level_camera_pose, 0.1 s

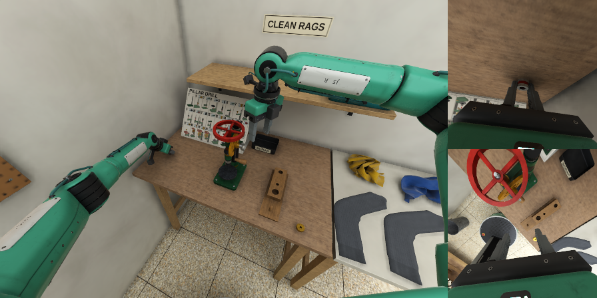R 115 339 446, 0 100 0, 80 0 60, 55. L -305 676 720, 23 82 52, -91 1 40, 23. Head -5 42. Camera 692, 0 67 74, 100 0 0
R529585362500600500580500560055 L424669430523582552409501540023 E500500

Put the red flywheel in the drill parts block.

R519582370500600500589500545055 L424669430523582552409501540000
